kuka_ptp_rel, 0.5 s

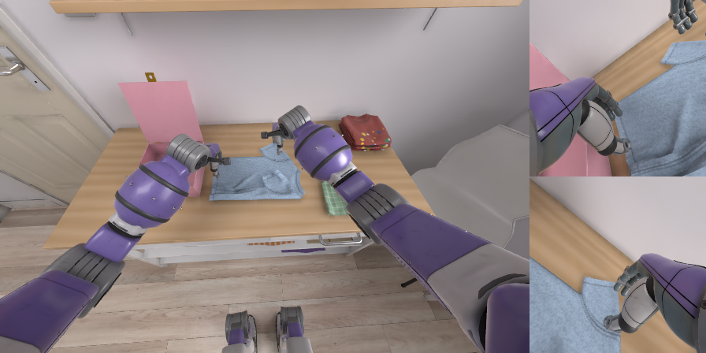R joints 65 13 -36 73 14 -66 28, 643 -99 810, 2 0 -100, 100 6 2, 45, tips 15 17 124, 21 77 125, 4 77 126, -12 77 122. L joints 52 25 -37 100 14 -75 37, 552 126 814, 2 0 -100, -100 3 -2, 40, tips 15 -19 124, 21 -73 126, 4 -74 125, -12 -74 122. Torso joints 436. Base. Head -5 55. Camera 156 -6 1308, 57 -5 -82, -9 -100 0

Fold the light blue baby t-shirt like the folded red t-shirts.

R: PTP_REL {A1 2.95, A2 -4.54, A3 -0.04, A4 -10.53, A5 -5.58, A6 5.27, A7 4.83}
R: GRIP(44.9)
L: PTP_REL {A1 4.75, A2 -2.91, A3 -0.21, A4 -12.39, A5 1.50, A6 8.28, A7 -4.64}
L: GRIP(38.0)
L: SET_thumb({thumb_x 0.1, thumb_y -1.3, thumb_z 0.0})
L: SET_index({index_x -0.1, index_y 0.4, index_z 0.0})
L: SET_middle({middle_x 0.0, middle_y 1.4, middle_z -0.5})
